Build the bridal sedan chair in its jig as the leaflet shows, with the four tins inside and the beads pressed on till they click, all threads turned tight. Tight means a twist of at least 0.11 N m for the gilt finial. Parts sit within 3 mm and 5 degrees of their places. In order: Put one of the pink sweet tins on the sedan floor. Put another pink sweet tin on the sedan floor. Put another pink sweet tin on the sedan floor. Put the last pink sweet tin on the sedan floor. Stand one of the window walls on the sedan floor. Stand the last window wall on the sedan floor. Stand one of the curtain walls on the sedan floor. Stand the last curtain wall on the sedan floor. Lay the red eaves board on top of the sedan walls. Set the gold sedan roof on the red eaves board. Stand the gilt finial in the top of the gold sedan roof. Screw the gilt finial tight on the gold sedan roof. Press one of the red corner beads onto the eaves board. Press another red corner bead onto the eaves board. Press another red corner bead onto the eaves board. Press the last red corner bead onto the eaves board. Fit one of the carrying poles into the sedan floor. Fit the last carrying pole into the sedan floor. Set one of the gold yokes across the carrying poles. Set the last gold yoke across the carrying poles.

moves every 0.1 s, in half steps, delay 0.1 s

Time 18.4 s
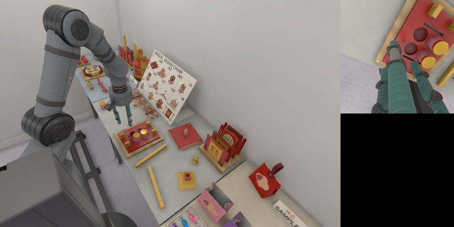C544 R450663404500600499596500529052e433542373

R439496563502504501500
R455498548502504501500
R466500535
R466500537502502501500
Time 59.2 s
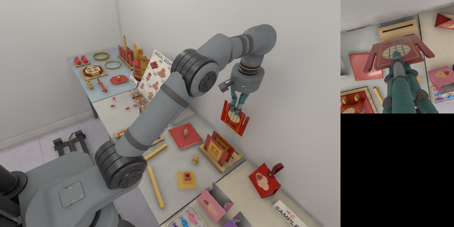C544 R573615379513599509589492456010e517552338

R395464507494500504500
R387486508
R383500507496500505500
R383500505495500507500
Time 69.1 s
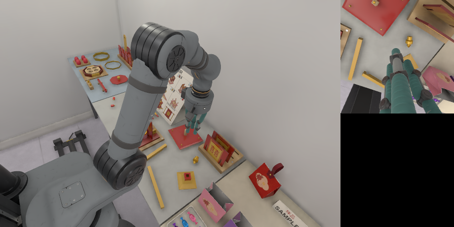C544 R534641370499600500595500531022e497537332

R603514479501470498500
R598520480500472500500
R590522481501476498500
R562524486501482498500
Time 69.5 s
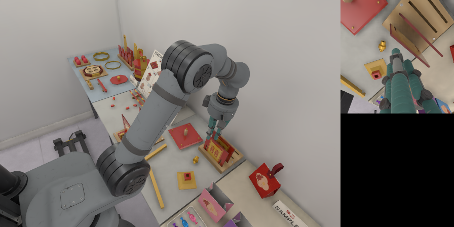C544 R555644365499600500586501551022e512545332

R535524491501490498500
R513516498501496498500
R504506501
hold
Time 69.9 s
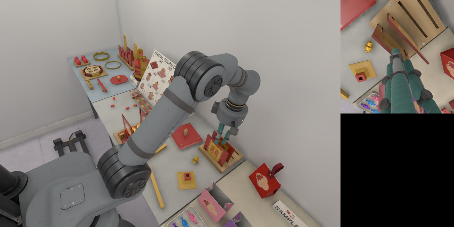C544 R562648364499600500583501556022e519551332

hold
hold
hold
R500518500
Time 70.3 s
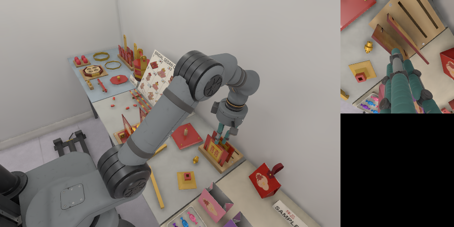C544 R562648364500600500583500556022e519550332

R500536500
R499542502
R499536502
R500520500
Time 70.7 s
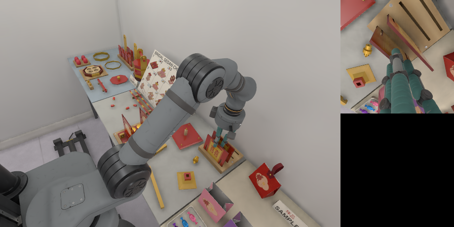C544 R562655364500600500583501556022e520553333

hold
hold
R500500500500500500484
hold
hold
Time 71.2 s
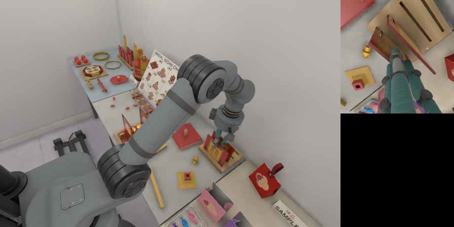C544 R562657364500600500583500556022e521553334

hold
hold
hold
hold
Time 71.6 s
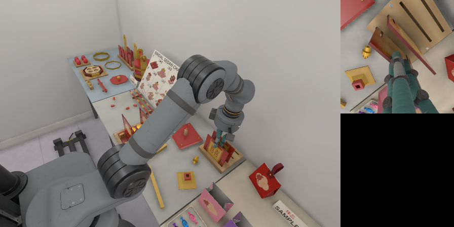C544 R562657364500600500583500556011e521554334

R500500500500500500504
hold
hold
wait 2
R500480500
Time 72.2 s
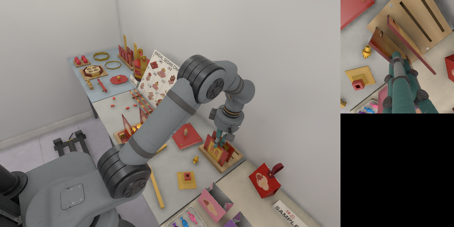C544 R562657364500600500583500556010e521554334

R497460501
R485448505500506500500
R466446513500514500500
R443440522500524500500
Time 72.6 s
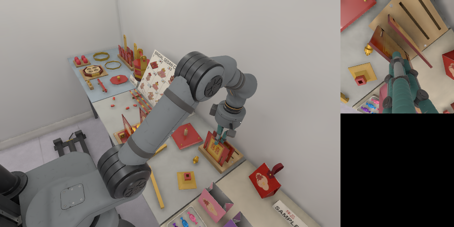C544 R561650364500600500584500555010e518550333

R426436529500532500500
R418436532497536501500
R416438532497538501500
R416440534499538502500
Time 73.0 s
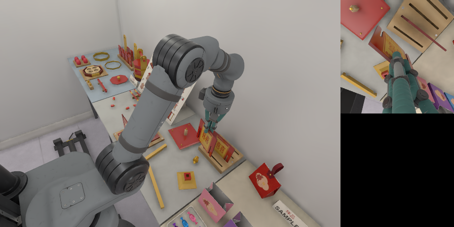C544 R547637370501600500593499536010e506542333

R415446531499538502500
R414452533499538502500
R416458534499538502500
R416462534499538502500
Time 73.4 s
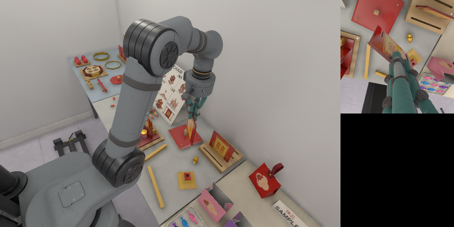C544 R528625377501600500600499508010e492536333

R416468534499538502500
R416474534500538500500
R416480534500538500500
R414486533499538502500
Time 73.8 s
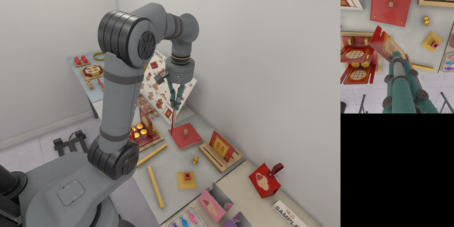C544 R510618384501600500598499479010e480533335

R416490534501536503500e450494516
R416494532502538501500
R414494533500538500500
R414496533500538500500
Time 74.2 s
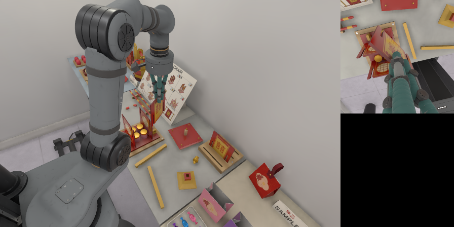C544 R492615392500600500588500453010e470532338

R416496534499538502500
R416496532501538503500
R419496531502536501500
R429500528500530500500
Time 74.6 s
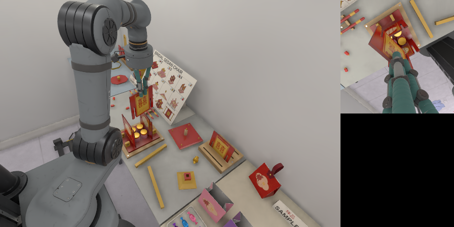C544 R474614399500600499571500430010e460532342

R443506522500524500500
R467520514500516500500
R488528504
R497520501501502503500
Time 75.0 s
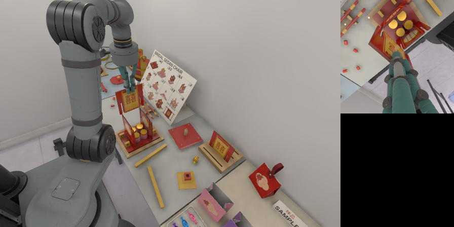C544 R462616403501600499557499418010e454533346

R500508500
hold
hold
R500506500501500498500
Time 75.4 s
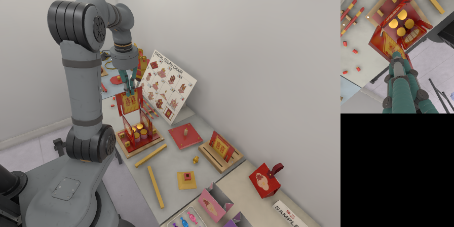C544 R461619403500600500556500417010e454533346

R502516501
R502526501
R500532500
R500540500
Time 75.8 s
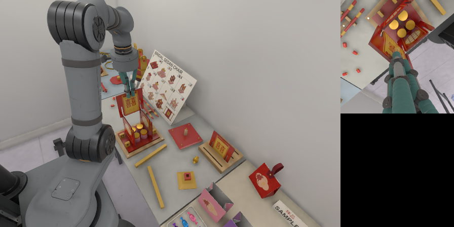C544 R462622403501600500556499417010e454533347

R500548500
R500548500
R500544500
R500534500
